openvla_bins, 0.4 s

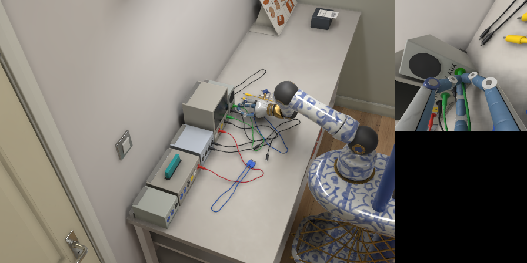R 210 -124 2098, -88 -12 46, 23 74 64, 1, tips 0 -6 144, 8 4 145, -9 6 146. Base. Camera 2287, -8 -70 -71

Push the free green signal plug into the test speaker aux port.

135 129 126 128 129 127 35 128 116 130 140 134 131 116 134 132 128 128 128
